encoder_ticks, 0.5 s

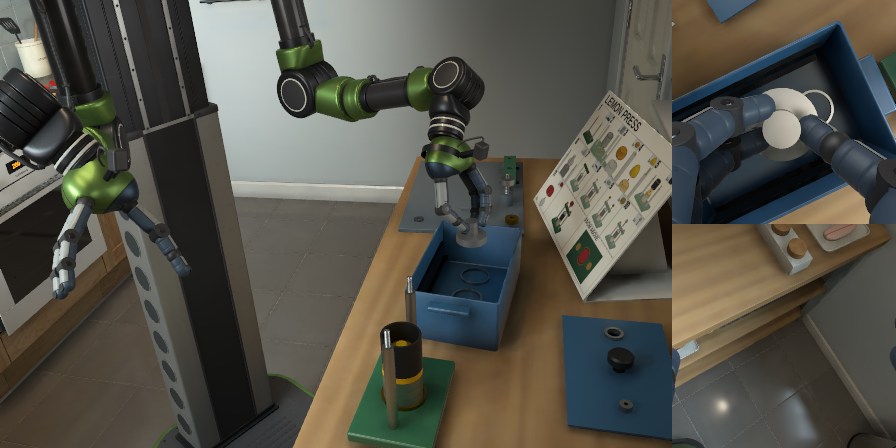R joints 33 -11 135 41 -105 53, 455 -355 333, 67 -24 -71, 1 -95 32, 126, tips 0 -75 146, 12 74 147, -12 74 147. L joints 8 2 101 43 -91 72, 554 198 193, 41 -3 -91, -12 -99 -3, 14, tips 0 16 145, 12 -14 146, -12 -15 147. Torso joints 828. Base. Camera 1102 -579 707, -67 58 -47, 69 72 -9
2428,1921,3586,2517,851,2648,126,0,-75,146,12,74,147,-12,74,147,2136,2071,3201,2539,1009,2863,14,0,16,145,12,-14,146,-12,-15,147,828,0,0,2048

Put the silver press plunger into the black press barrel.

2430,1921,3586,2518,850,2647,126,0,-75,146,12,74,147,-12,74,147,1983,2228,3037,2542,1004,2837,0,0,9,142,12,-9,145,-12,-7,144,828,0,0,2048
